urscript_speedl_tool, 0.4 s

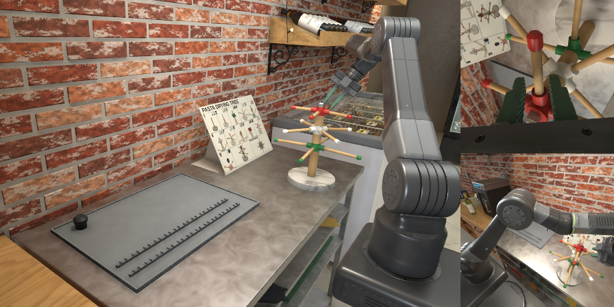R 402 259 1302, -57 82 -4, 74 50 -44, 26. Base. Camera 577, 2 35 94, 100 -5 0

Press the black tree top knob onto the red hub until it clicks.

speedl(in_tool([-0.121, -0.037, -0.032, -0.41, -0.11, 0.07]), a=5)
rq_move(196)
set_base([0.000, 0.000, 0.000])
